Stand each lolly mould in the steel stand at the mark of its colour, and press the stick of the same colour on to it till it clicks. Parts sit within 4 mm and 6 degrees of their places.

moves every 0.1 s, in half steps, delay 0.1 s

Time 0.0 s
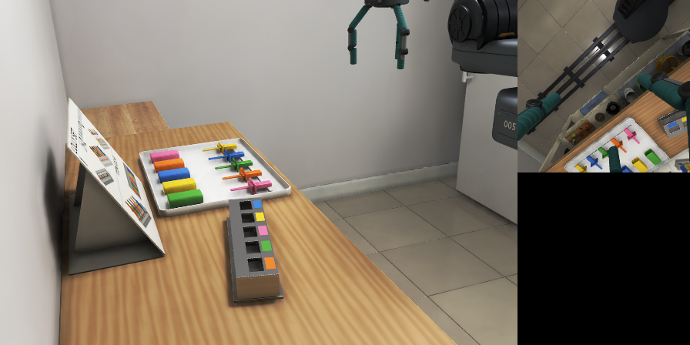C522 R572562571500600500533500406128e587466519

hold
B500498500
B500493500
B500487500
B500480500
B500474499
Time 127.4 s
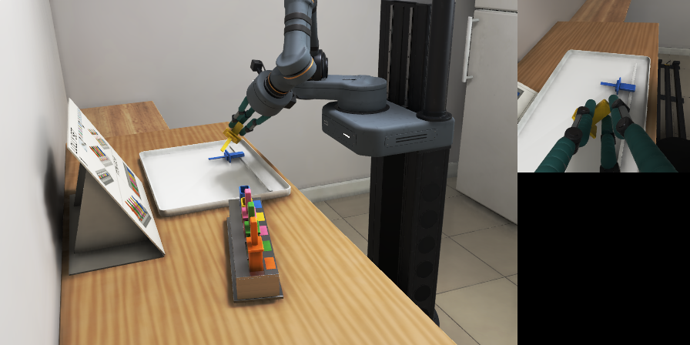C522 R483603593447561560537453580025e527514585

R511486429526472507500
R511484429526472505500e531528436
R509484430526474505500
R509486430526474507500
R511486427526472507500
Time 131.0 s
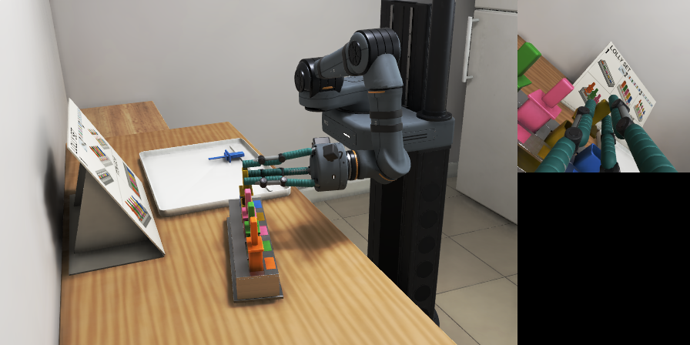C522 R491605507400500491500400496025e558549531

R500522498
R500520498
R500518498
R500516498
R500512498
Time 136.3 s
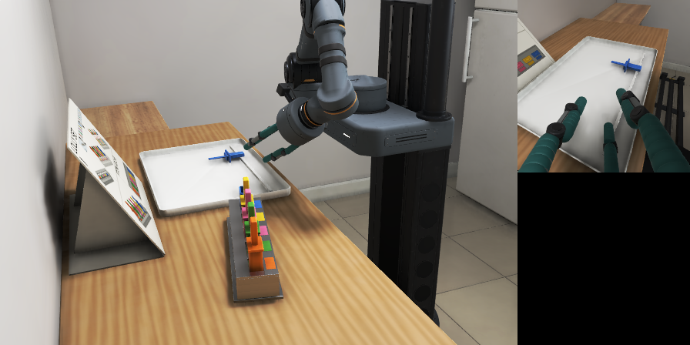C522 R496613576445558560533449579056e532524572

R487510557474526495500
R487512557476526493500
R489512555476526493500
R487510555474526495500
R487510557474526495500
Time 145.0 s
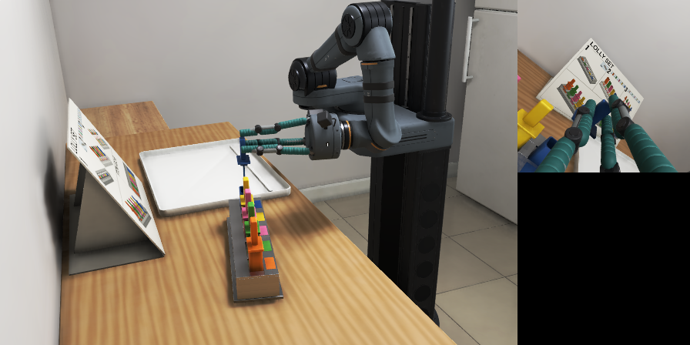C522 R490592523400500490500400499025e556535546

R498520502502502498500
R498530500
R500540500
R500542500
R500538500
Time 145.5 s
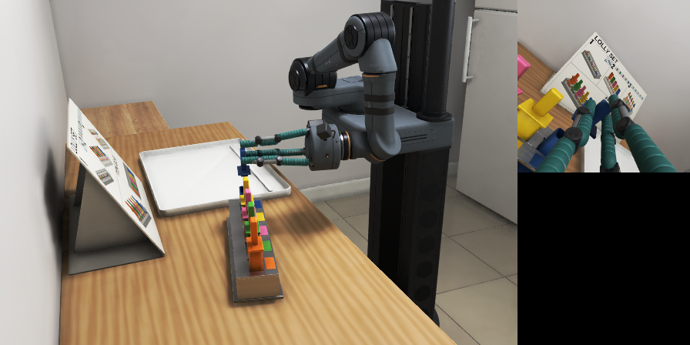C522 R490601523400500491500400499025e558543542

R500532500
R500528500
R500526500502500496500
R500524500
R500520498
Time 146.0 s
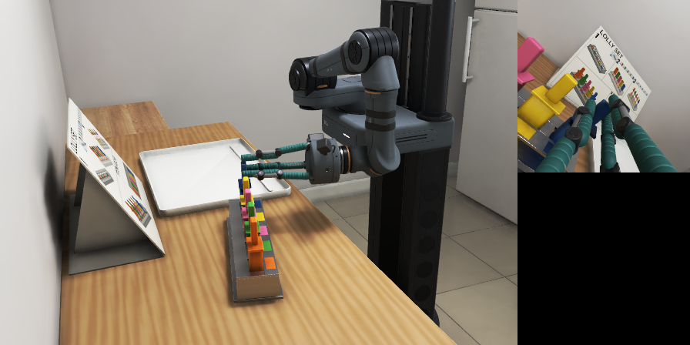C522 R490608524400500491500400499025e559549539

R500518498
R500516498
R500512498
R500512498
hold
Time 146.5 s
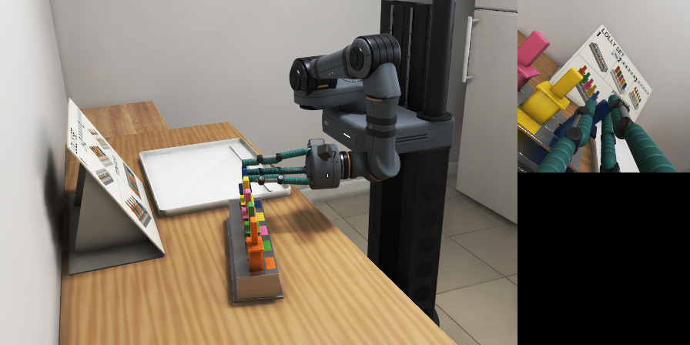C522 R490609524400499491501400499025e560551538

Re497502512
hold
hold
R498510498
R498492498
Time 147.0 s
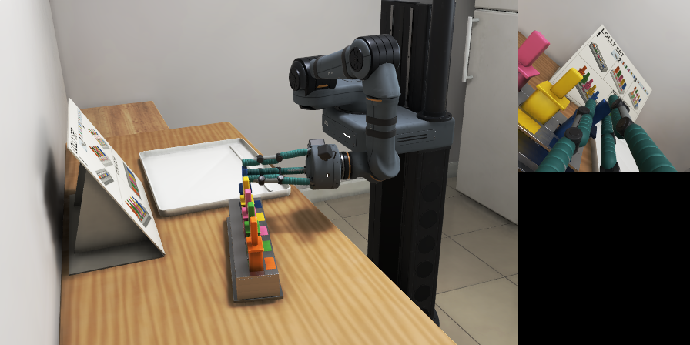C522 R490609524400499491501400499025e559551539

R498474498
R500474500
hold
hold
hold
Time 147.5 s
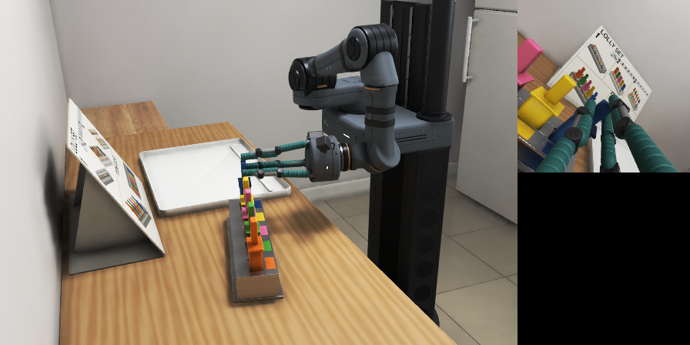C522 R490606524400501491499400498025e559546540

hold
R500510500
R500520500
R500518500
R500512500500500500516
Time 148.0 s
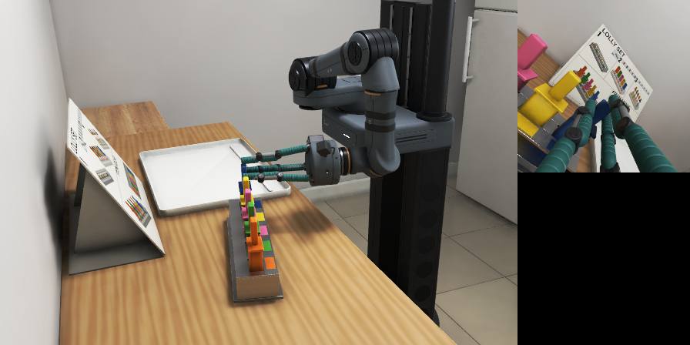C522 R490609524400501491499400498025e559549539

hold
R500502500e498500510
Re498500508
hold
hold
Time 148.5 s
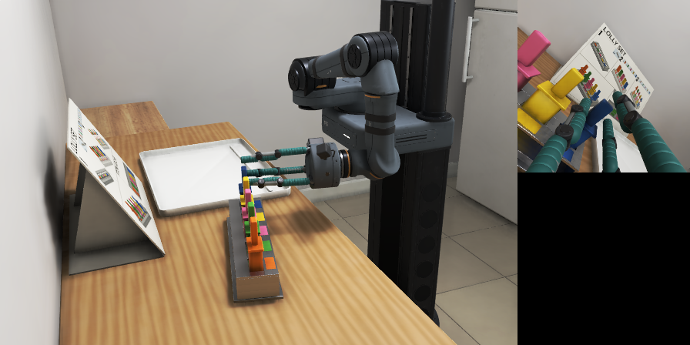C522 R490609524400501491499400498042e559550540

hold
hold
R512488501
R528474503
R542464504
R548456504500500500518
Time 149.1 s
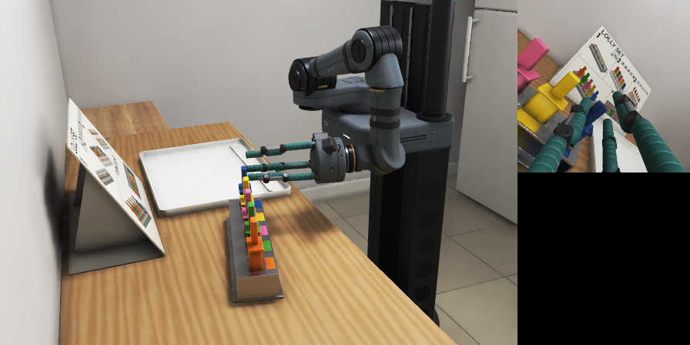C522 R495604524400501491499400498042e563545542

R554450505
R558448507
R556452505
R548458504e523470521
R536468502e515482517
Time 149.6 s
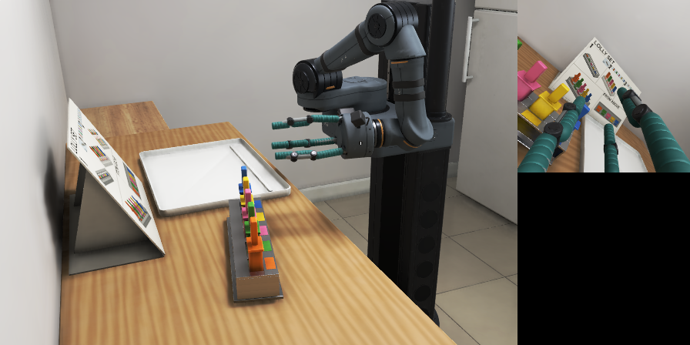C522 R510591525400502491498400498060e571534549

R524478503
R512488501
R504496500
hold
hold
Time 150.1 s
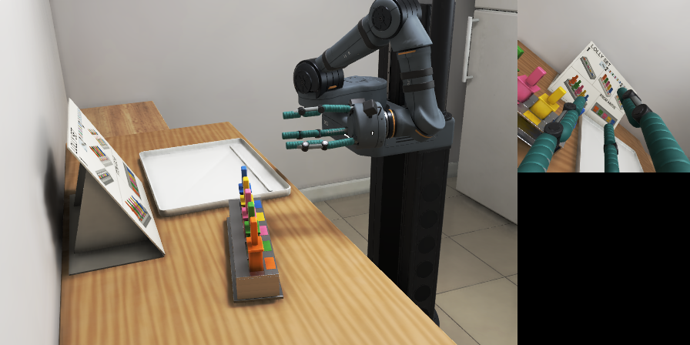C522 R514588526400502491499400498060e573532550

hold
hold
hold
hold
hold
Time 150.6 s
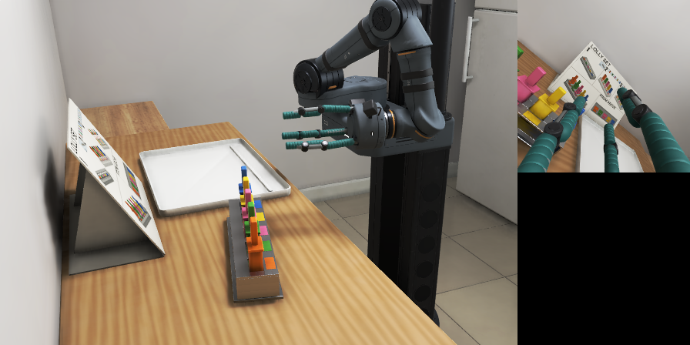C522 R514588526400501491499400498060e573532550

hold
hold
hold
hold
hold
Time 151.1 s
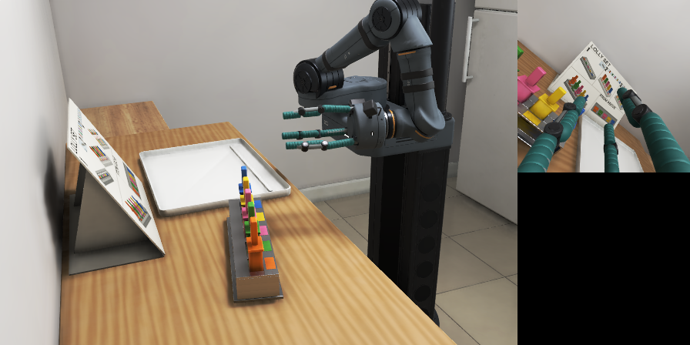C522 R514588526400501491499400498060e573532550

done
